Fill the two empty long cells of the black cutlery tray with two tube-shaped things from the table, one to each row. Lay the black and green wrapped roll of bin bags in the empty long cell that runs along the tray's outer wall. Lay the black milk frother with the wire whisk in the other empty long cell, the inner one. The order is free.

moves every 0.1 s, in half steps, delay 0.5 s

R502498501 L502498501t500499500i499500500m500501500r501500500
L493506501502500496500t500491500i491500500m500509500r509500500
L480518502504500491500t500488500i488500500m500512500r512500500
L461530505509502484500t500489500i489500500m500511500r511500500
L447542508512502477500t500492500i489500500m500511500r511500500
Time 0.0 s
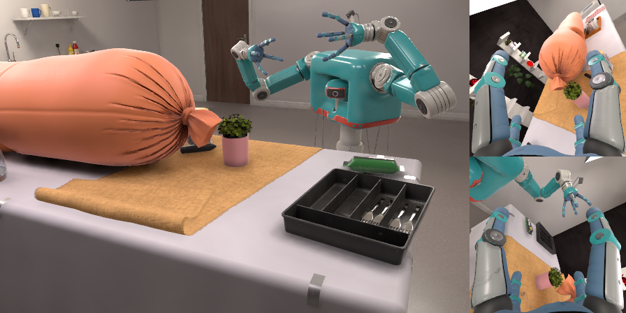C520 R536549697559508419423475442126t500427623i572500623m500572623r428500623e530600780 L576522604400506494494497600126t500573623i573500623m500427623r427500623e657571564

L435554510515500474500t500494500i489500500m500511500r511500500
L427564508518500473500t500495500i489500500m500511500r511500500e473456502
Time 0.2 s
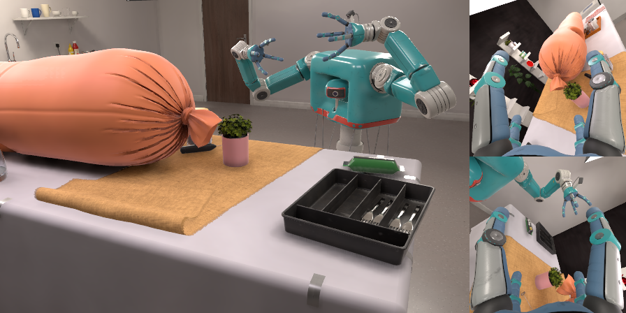C520 R536549697559508419423475442126t500427623i572500623m500572623r428500623e530600780 L576523604400507494494497600126t500572623i572500623m500428623r428500623e657571564

L423568509519498471500t500495500i489500500m500511500r511500500e442476497
L418568509521498470500t500494500i496500500m500504500r504500500e409502499
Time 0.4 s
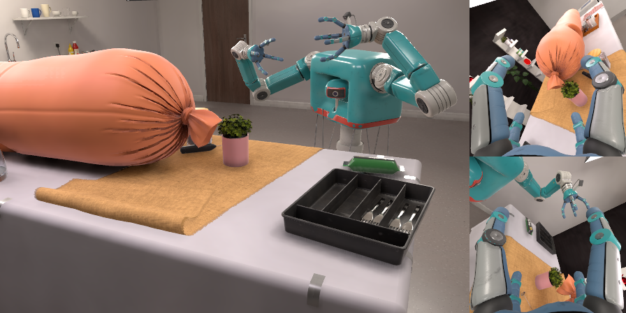C520 R536549697559508419423475442126t500427623i572500623m500572623r428500623e530600780 L573526604401511494494496600112t500563623i563500624m500437624r437500624e657569564

L415568510522496473500t500492500i496500500m500504500r504500500
L416568514523494475500t500492500i497500500m500503500r503500500
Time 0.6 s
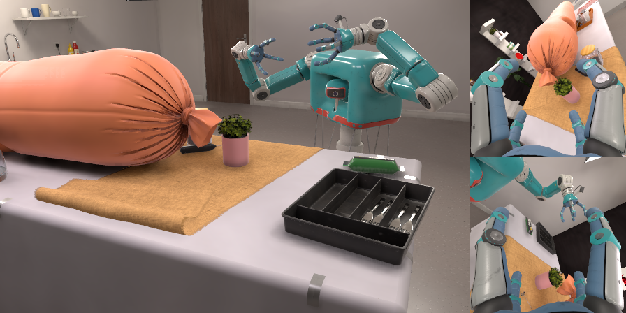C520 R536549697559508419423475442126t500427623i572500623m500572623r428500623e530600780 L566531605402521496494491599102t500558624i557500624m500443624r443500624e657565564

L418566515523490477500t500496499i487500498m500513498r513500498
L415564516525488478500t500501500i498500500m500502500r502500500
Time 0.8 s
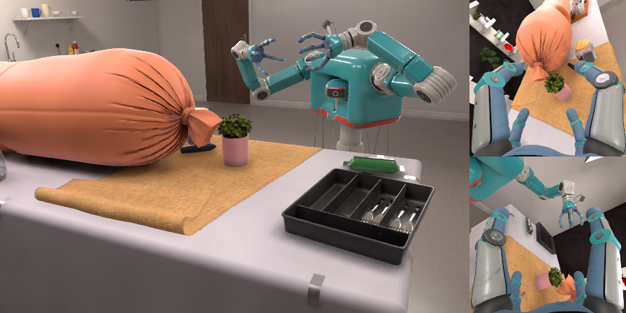C520 R536549697558508419423475442126t500427623i572500623m500572623r428500623e531600780 L558539606405531497492485599092t500555624i550500623m500450623r450500623e655560564

L414564518526484480500t500495499i494500499m500506499r506500499
L413562520525482482500t500498500i504500500m500496500r496500500
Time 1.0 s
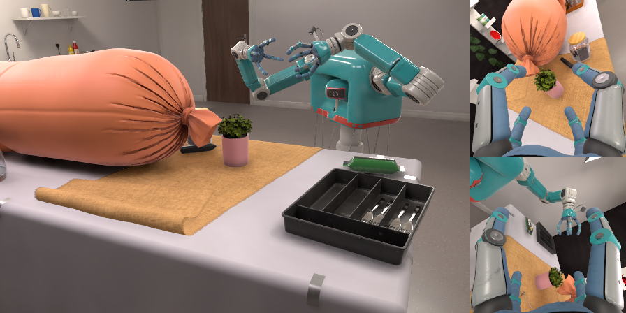C520 R536549697559508419423475442126t500427623i572500623m500572623r428500623e530600780 L549546606409542499489478597085t500551624i547500624m500453624r453500624e646560564

L415560521524480484500
L416560523523478486500
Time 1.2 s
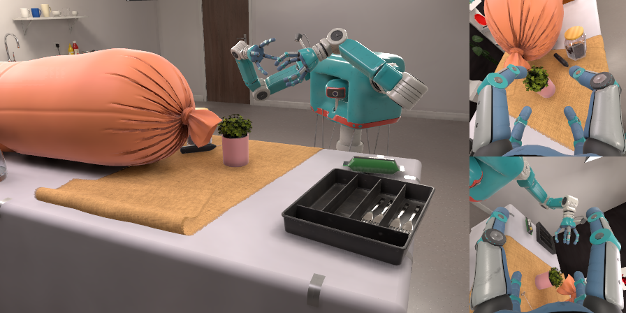C520 R536549697558508419423475442126t500427623i572500623m500572623r428500623e530600780 L540554608413550501484471594077t500546624i545500623m500455623r455500623e634563565

L417560526523476488500
L417562526523472488500
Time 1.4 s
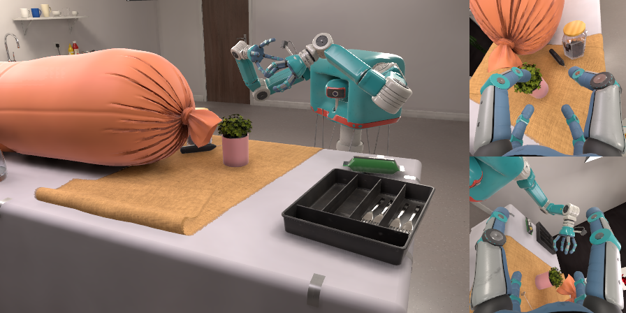C520 R536549697558508419423475442126t500427623i572500623m500572623r428500623e530600780 L530562610418557502476463590073t500546623i540500623m500460623r460500623e624567567

L417564526521472487500
L419566527518472488500
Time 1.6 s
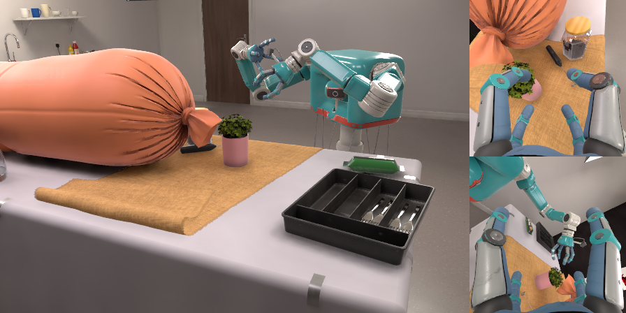C520 R536549697558508419423475442126t500427623i572500623m500572623r428500623e530600780 L520569612422563501467457584070t500543623i541500623m500459623r459500623e614570571

L423566524515472491500
L427566519512474492500
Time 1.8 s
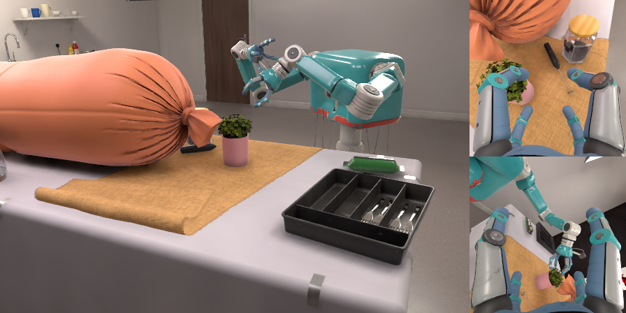C520 R536549697558508419423475442126t500427623i572500623m500572623r428500623e530600780 L511576615426567501458452577073t500544623i543500623m500457623r457500623e606573576

L436562512509480493500
L445558507506486496500
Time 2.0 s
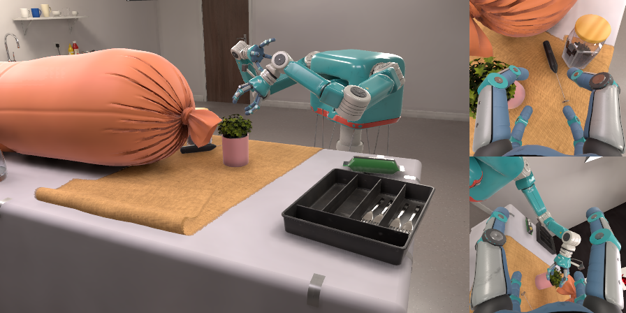C520 R536549697559508419423475442126t500427623i572500623m500572623r428500623e530600780 L502584617429571499447448567073t500544623i543500623m500457623r457500623e598576583

L456548501503492499500
L466538499
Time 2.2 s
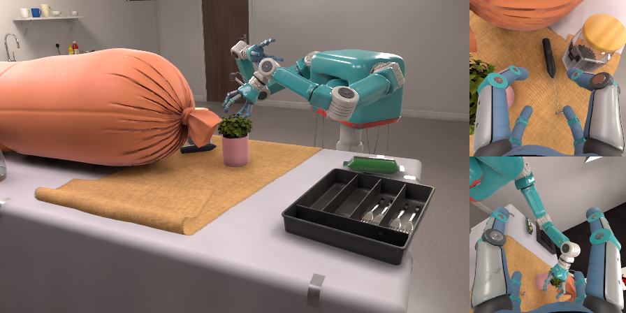C520 R536549697559508419423475442126t500427623i572500623m500572623r428500623e530600780 L493591620433574496438447558073t500544623i543500623m500457623r457500623e591577590

L479522498
L494506500
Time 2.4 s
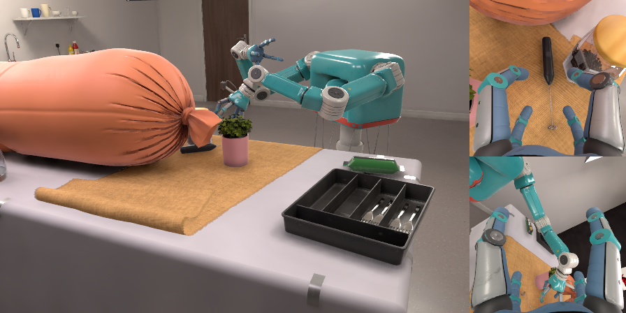C520 R536549697559508419423475442126t500427623i572500623m500572623r428500623e530600780 L485599622436577493431447550073t500544623i543500623m500457623r457500623e585579598

L502498501
hold
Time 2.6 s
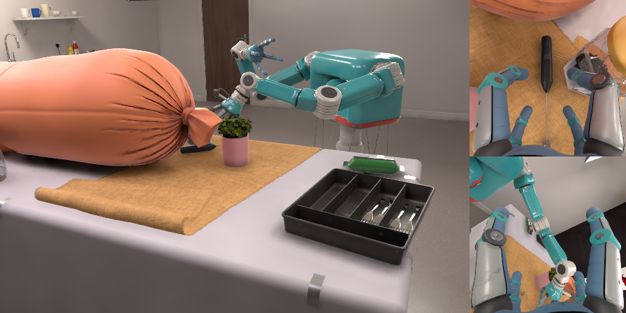C520 R536549697559508419423475442126t500427623i572500623m500572623r428500623e530600780 L479606622438578492428447546073t500544623i543500623m500457623r457500623e581579604

hold
hold
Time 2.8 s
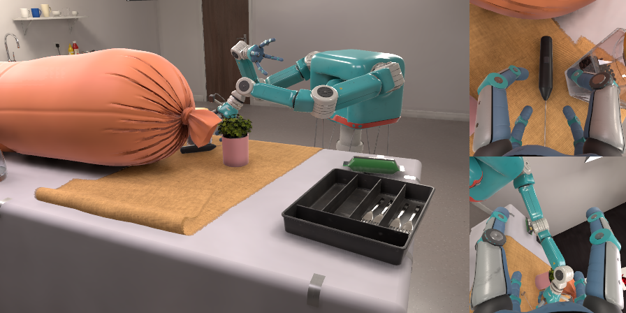C520 R536549697559508419423475442126t500427623i572500623m500572623r428500623e530600780 L476609622438578492428447545073t500544623i543500623m500457623r457500623e578580609

hold
L502494501
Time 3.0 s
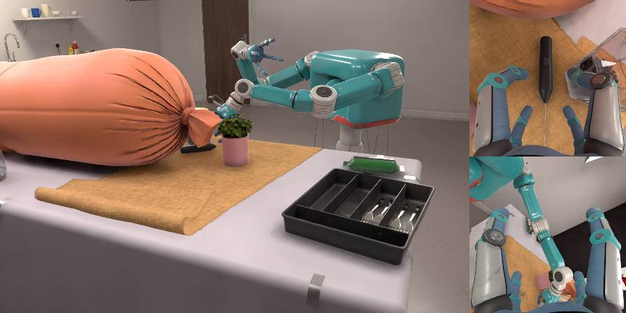C520 R536549697559508419423475442126t500427623i572500623m500572623r428500623e530600780 L475610622437578492428447545073t500544623i543500623m500457623r457500623e578580610

L502492501
hold
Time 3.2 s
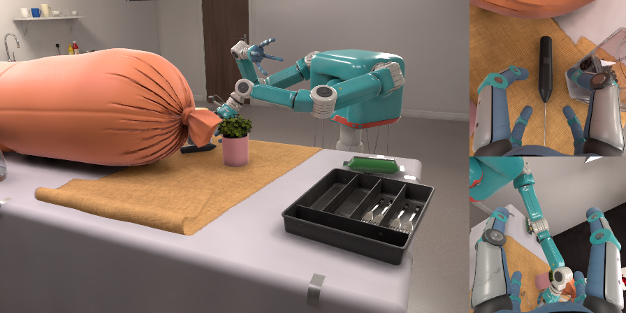C520 R536549697559508419423475442126t500427623i572500623m500572623r428500623e530600780 L475610622437578492428447545073t500544623i543500623m500457623r457500623e578580610

hold
L502500501t500499500i499500500m500501500r501500500
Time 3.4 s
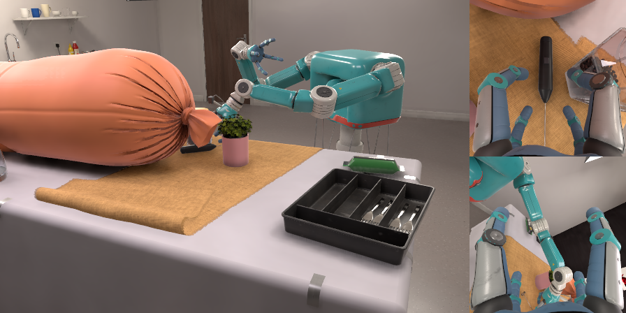C520 R536549697559508419423475442126t500427623i572500623m500572623r428500623e530600780 L475610622437578492428447545073t500544623i543500623m500457623r457500623e578580610

L494510498t500495500i495500500m500505500r505500500
L488524497503500499500
